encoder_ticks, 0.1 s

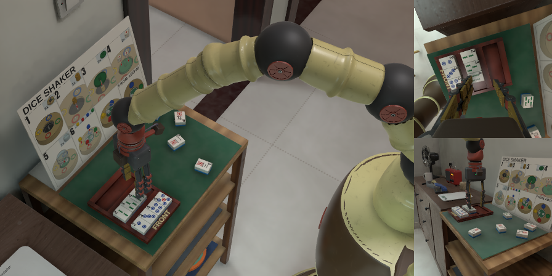R joints -14 36 28 72 0 43 -54, 683 163 73, 1 0 -100, 92 -38 1, 54. Torso joints 252. Camera 196 887 1396, 23 -56 -79, -90 -42 4
1890,2458,2365,2873,2047,2536,1437,54,252

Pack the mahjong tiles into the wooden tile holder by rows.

1921,2483,2350,2842,2048,2561,1630,55,252
